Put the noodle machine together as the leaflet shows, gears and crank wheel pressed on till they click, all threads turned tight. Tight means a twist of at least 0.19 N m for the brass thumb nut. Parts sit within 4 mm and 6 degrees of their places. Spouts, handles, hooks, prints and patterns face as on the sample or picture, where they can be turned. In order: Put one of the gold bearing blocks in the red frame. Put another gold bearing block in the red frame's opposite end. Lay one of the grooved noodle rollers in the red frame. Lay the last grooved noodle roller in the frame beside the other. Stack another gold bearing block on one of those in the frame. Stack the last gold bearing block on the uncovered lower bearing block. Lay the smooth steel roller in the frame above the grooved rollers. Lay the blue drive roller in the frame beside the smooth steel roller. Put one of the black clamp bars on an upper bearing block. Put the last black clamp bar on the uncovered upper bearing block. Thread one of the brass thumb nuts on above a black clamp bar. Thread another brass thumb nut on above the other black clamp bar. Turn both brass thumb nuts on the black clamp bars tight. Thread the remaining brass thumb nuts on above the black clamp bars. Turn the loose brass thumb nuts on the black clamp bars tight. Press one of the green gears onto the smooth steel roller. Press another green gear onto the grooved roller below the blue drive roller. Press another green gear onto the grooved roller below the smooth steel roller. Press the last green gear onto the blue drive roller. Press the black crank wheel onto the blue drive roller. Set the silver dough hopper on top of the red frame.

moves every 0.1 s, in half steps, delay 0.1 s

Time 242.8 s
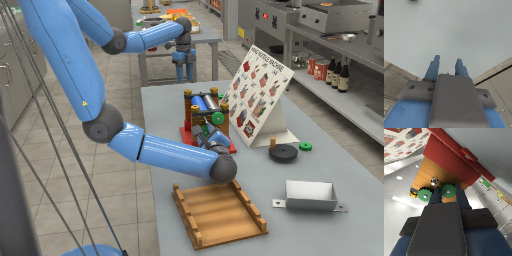C525 R507630520484501599430571488036e444595462 L489632650500600500424500435040e427575600

hold
hold
R497500511
R497500515
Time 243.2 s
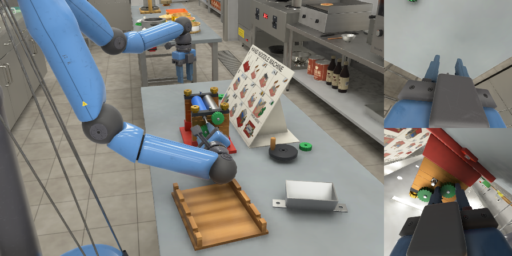C525 R507630520484500599430571489036e444595462 L489632650500600500424500435040e427575600

R495500523
R494500531
R492500536
R493500541
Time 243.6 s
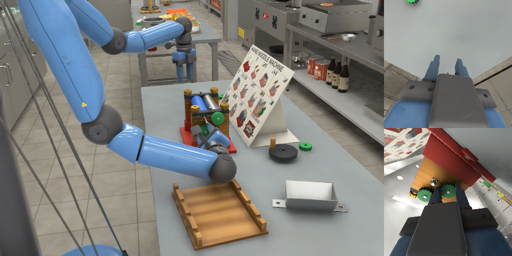C525 R507630520485500599430571489036e444595462 L490631649500600500424500435040e427575599

hold
hold
R495500528
R496500523
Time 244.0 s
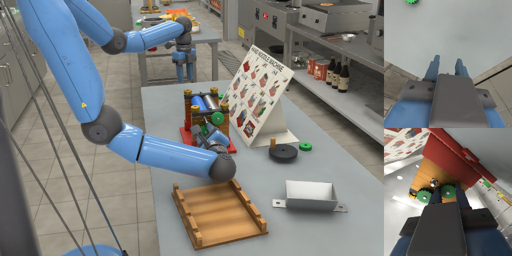C525 R507630521484500599430571489036e444595462 L489631649500600500424500435040e427575600

R496500518
R498500513
hold
hold
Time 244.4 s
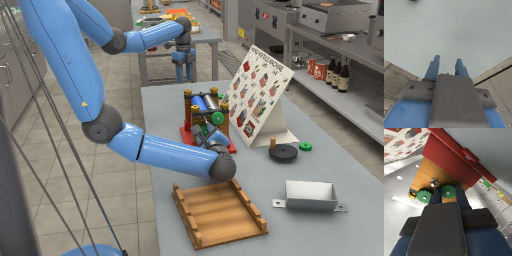C525 R507630521484500599430571489035e444595462 L489632650500600500424500435040e427575600

hold
R498500508
R498500501
R500500496
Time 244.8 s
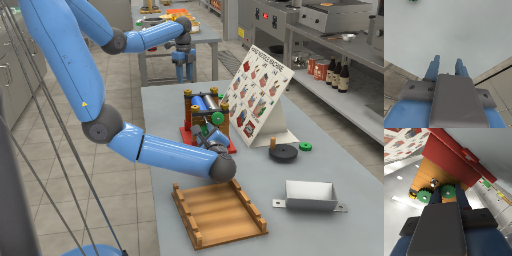C525 R507630521484500599430571489035e444595462 L489632650500600500424500435040e427575600

R501500493
R501500493
R501500493
hold
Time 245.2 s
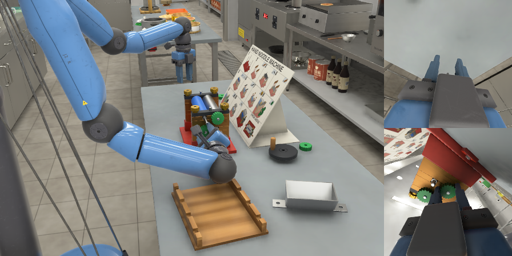C525 R507630521484500599430571489035e444595462 L489632650500600500424500435040e427575600

R500500496
hold
hold
hold
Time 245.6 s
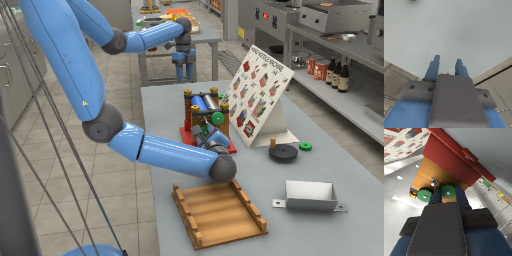C525 R507630520484500599430571489035e444595462 L489632650500600500424500435040e427575600

R501500493500500500510
R501500493500500500507
hold
hold
hold
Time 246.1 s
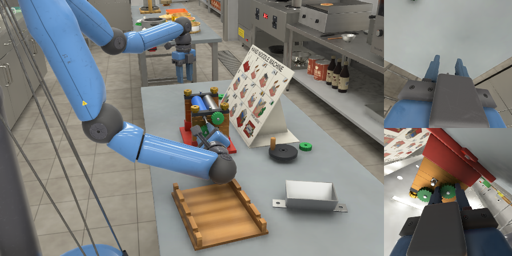C525 R507630520484500599430571489042e444595462 L489632650500600500424500435040e427575600

hold
hold
R499498503
hold
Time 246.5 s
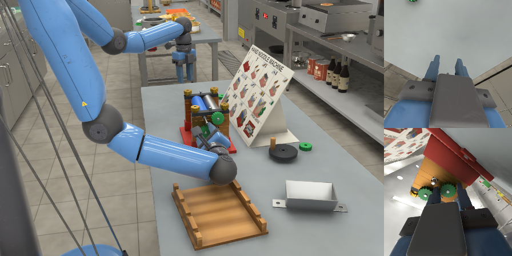C525 R507630519484500599430571489042e444595462 L489632650500600500424500435040e427575600

hold
hold
R502500483
R504498466497500499500
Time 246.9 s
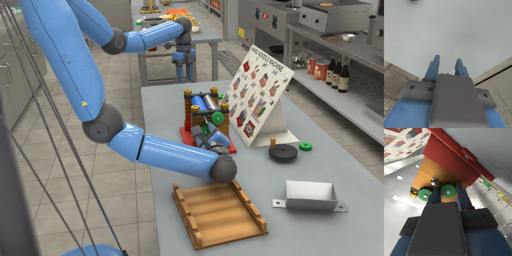C525 R507630519484500599430571489042e444595462 L489632650500600500424500435040e427575600

R512486448491500500500
R520472437481498503500
R529452450464498509500
R536438471447500511500
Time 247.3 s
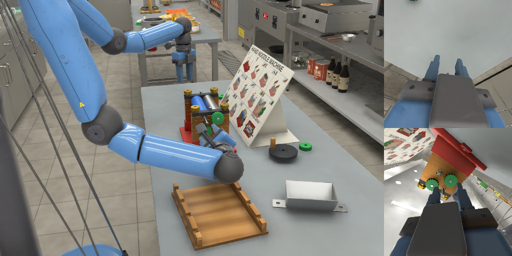C525 R510626508484511598429568481042e444595459 L489632650500600500424500435040e427575600

R551446481438502511500
R569468480436504512500
R589506472439508509500
R603542464441510505500
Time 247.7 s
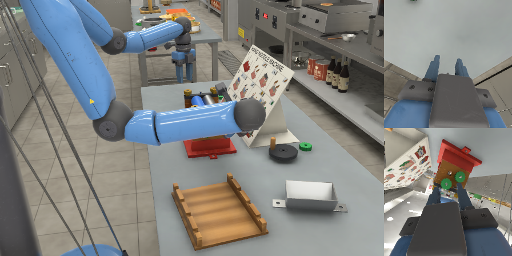C525 R523617503483553583423546455042e452593459 L489632650500600500424500435040e427575600

R602556458442512502500
R591554454445514496500
R565540464458512494500
R538524477472508495500
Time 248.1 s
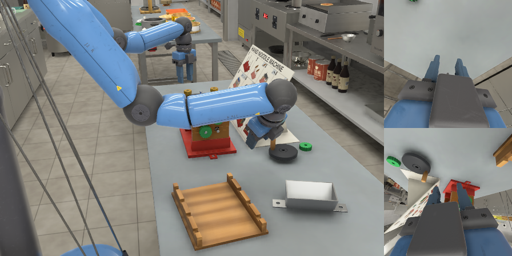C525 R544628493489582556418525448042e469584461 L489632650500600500424500435040e427575600

R516512487485506497500
hold
R500502500500500500500
hold
